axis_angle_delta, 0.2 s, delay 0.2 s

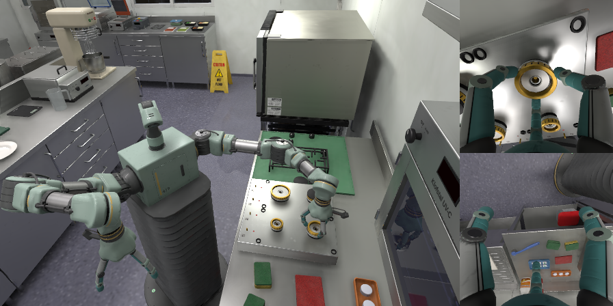R 417 -346 352, 0 0 -100, 0 100 0, 142, tips 0 -82 147, 71 41 147, -71 41 147. L 622 327 107, 0 0 -100, 76 -65 0, 67, tips 0 40 146, 36 -21 146, -37 -22 146. Base. Camera 969 -428 1080, -60 53 -60, 68 73 -5

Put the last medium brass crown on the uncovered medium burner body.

right position: 0.0 0.0 0.0; rotation: -0.46 -0.88 0.04 0.1
left position: -0.1 0.0 -0.6; rotation: -0.44 -0.89 0.10 0.1; gripper: 5.2; thumb: 0.0 -0.9 -0.2; index: -1.3 0.7 -0.3; middle: 1.3 0.6 -0.3
base: 0.0 0.0 0.0
